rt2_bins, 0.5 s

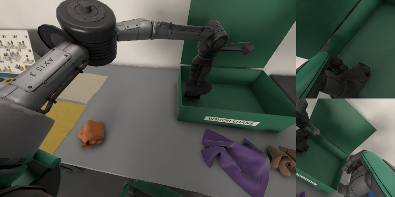R 444 -301 370, 9 1 -100, 98 16 9, 32, tips 15 23 124, 21 70 126, 4 70 125, -12 71 122, -27 73 109. L 595 -52 136, -25 4 -97, -96 9 25, 8, tips 13 -35 124, 21 -58 125, 4 -58 125, -13 -53 122, -27 -54 109. Base. Head 19 40. Camera 141 28 479, 63 25 -74, 32 -95 -5

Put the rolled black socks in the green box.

0 128 128 128 128 128 128 172 128 128 128 128 128 128 128 128 128 128 128 128 128 128 128 129 128 119 128 126 128 255 128 128 128 128 128 128 128 128 128 128 128 128 128 128 128 128 128 128 128 128
